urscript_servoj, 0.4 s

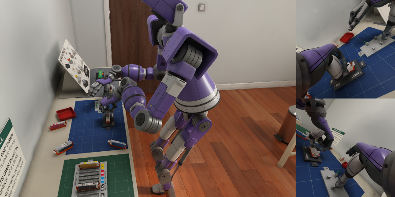R joints 11 19 9 102 91 -58 -75, 435 -165 72, 41 50 -77, 49 59 64, 96, tips 15 -12 123, 21 106 124, 4 106 125, -13 107 122. L joints 51 18 -76 113 -7 -92 77, 387 -37 37, 9 -1 -100, -100 0 -9, 0, tips 17 -41 104, 20 -52 106, 7 -44 68, -10 -40 61. Torso joints 479. Base. Camera 360 1001 773, -16 -84 -52, -98 17 4
servoj([0.1848, 0.3356, 0.1625, 1.7866, 1.5896, -1.0055, -1.3007]) # right
rq_move(0) # right
set_thumb([0.015, -0.012, 0.123]) # right
set_index([0.021, 0.106, 0.124]) # right
set_middle([0.004, 0.106, 0.125]) # right
set_ring([-0.013, 0.107, 0.122]) # right
servoj([0.8840, 0.3142, -1.3348, 1.9731, -0.1192, -1.6139, 1.3416]) # left
rq_move(255) # left
set_thumb([0.017, -0.041, 0.104]) # left
set_index([0.020, -0.052, 0.106]) # left
set_middle([0.007, -0.044, 0.068]) # left
set_ring([-0.010, -0.040, 0.061]) # left
set_torso([0.479])
set_base([0.000, 0.000, 0.0000])

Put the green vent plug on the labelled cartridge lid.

servoj([0.1847, 0.3354, 0.1626, 1.7857, 1.5899, -1.0056, -1.3015]) # right
servoj([0.9076, 0.3279, -1.3299, 2.0222, -0.0929, -1.6572, 1.3346]) # left
rq_move(244) # left
set_thumb([0.018, -0.033, 0.107]) # left
set_index([0.018, -0.061, 0.108]) # left
set_middle([0.007, -0.044, 0.074]) # left
set_ring([-0.010, -0.040, 0.066]) # left
set_base([0.000, 0.000, 0.0003])
